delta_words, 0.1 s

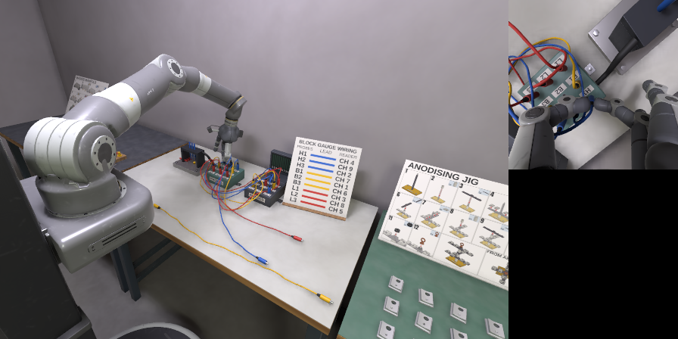R -123 579 1146, -19 98 0, -22 -5 98, 5, tips 0 -17 159, 30 94 177, 0 11 161, -30 94 177. Camera 667, 2 49 87, 100 -4 0

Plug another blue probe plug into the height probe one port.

R left 1 down 4 tipaway 0 close 5t500514491i500499500m500479486r500500500
